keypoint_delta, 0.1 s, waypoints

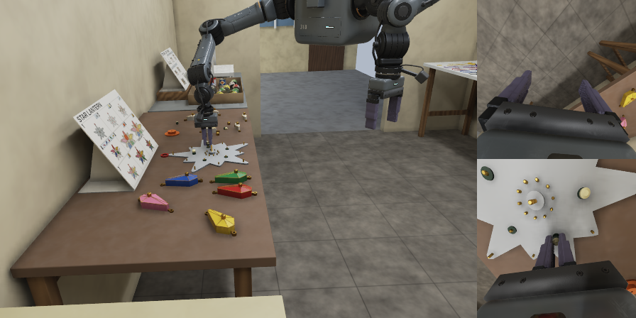R -151 514 1410, 0 100 -1, -100 0 -2, 13. L 399 301 953, 0 100 0, -81 0 -59, 94. Base. Camera 545, -1 39 92, 100 4 0

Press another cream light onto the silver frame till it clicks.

R500512500487500500513500500 L500500499500500501499501501 B500500500
